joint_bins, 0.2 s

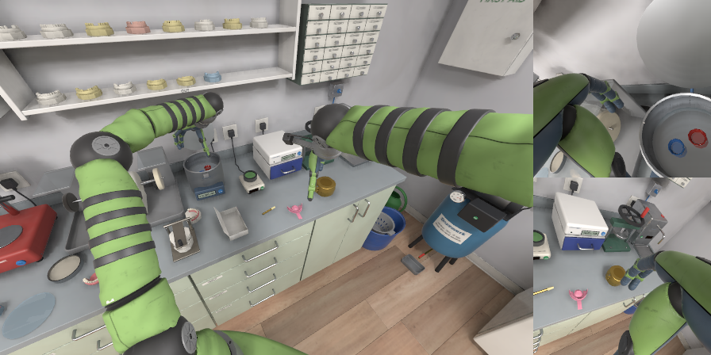R joints -50 18 -6 103 -48 53 66, 519 41 348, 0 0 -100, 100 0 0, 118, tips 15 -28 141, 23 110 144, 6 110 144. L joints 38 36 47 75 -87 94 98, 654 557 260, -8 9 -99, -4 -99 -9, 118, tips 15 27 141, 23 -110 144, 6 -110 144. Torso joints 503. Camera 53 29 745, 72 24 -65, 32 -95 0

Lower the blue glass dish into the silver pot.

128 128 128 128 128 128 128 255 128 128 128 128 128 128 128 128 128 131 117 131 139 135 129 130 255 128 128 128 128 128 128 128 128 128 128
